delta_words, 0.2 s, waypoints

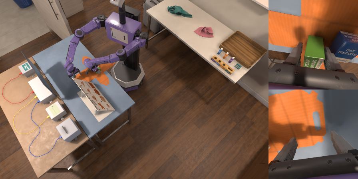R -597 1534 906, 3 100 2, -77 4 -64, 94. L -376 1537 987, 25 95 21, -64 0 76, 58. Base. Camera 1574, 1 90 44, 100 -1 0

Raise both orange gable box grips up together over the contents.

R right 0 open 1 L up 2 tipaway 0 B500500500
